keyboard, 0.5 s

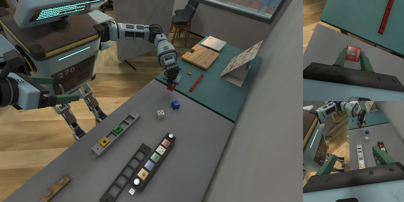R -235 339 333, 46 55 69, 84 -3 -54, 110. L 215 691 807, 22 88 42, 89 -1 -45, 39. Base. Camera 805, 8 74 67, 99 -10 0

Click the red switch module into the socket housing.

L> a45 r11 s53 e36 x9
